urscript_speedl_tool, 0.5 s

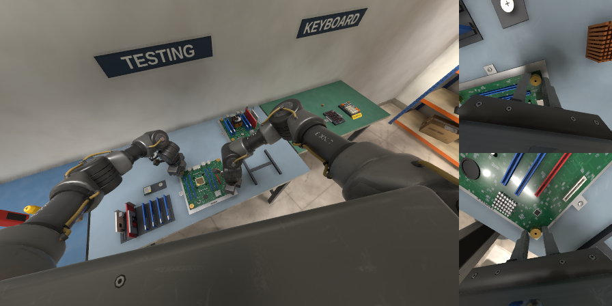R 11 769 279, 0 100 1, 25 -1 97, 27. L -265 769 371, 1 100 0, 10 0 99, 27. Base. Camera 814, 0 84 55, 100 0 0

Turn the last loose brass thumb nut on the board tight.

speedl(in_tool([0.000, 0.000, 0.000, 0.00, 0.01, -2.18]), a=5) # right
rq_move(192) # right
speedl(in_tool([-0.001, 0.001, 0.000, -0.01, 0.00, -2.22]), a=5) # left
rq_move(192) # left
set_base([0.000, 0.000, 0.000])
